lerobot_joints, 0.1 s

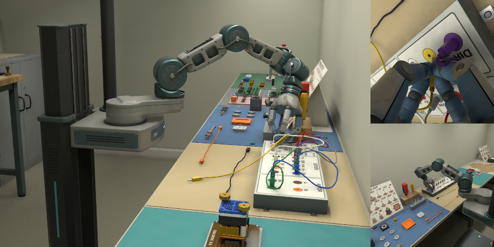R joints -32 10 54 71 62 64 -38, 602 76 74, -18 -49 -85, 97 4 -22, 4, tips 0 -6 159, 10 0 160, 0 17 156, -18 0 156. Torso joints 556. Base. Camera 617 -1551 525, -21 95 -24, 98 22 1
{"j1.pos": -32.2, "j2.pos": 9.5, "j3.pos": 54.3, "j4.pos": 70.6, "j5.pos": 62.2, "j6.pos": 64.3, "j7.pos": -38.0, "grip.pos": 3, "thumb_x.pos": 0.0, "thumb_y.pos": -6.4, "thumb_z.pos": 158.8, "index_x.pos": 10.3, "index_y.pos": 0.0, "index_z.pos": 159.6, "middle_x.pos": 0.0, "middle_y.pos": 16.7, "middle_z.pos": 156.3, "ring_x.pos": -17.7, "ring_y.pos": 0.0, "ring_z.pos": 156.2, "t1.pos": 556.1, "forward.pos": 0.0, "left.pos": 0.0, "turn_left.pos": 0.0}

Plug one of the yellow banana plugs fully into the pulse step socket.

{"j1.pos": -27.7, "j2.pos": 3.2, "j3.pos": 56.2, "j4.pos": 65.2, "j5.pos": 69.8, "j6.pos": 66.6, "j7.pos": -44.7, "grip.pos": 0, "thumb_x.pos": 0.0, "thumb_y.pos": 13.6, "thumb_z.pos": 146.9, "index_x.pos": -19.7, "index_y.pos": 0.0, "index_z.pos": 140.6, "middle_x.pos": 0.0, "middle_y.pos": -6.3, "middle_z.pos": 143.3, "ring_x.pos": 4.3, "ring_y.pos": 0.0, "ring_z.pos": 144.2, "t1.pos": 556.1, "forward.pos": 0.0, "left.pos": 0.0, "turn_left.pos": 0.0}
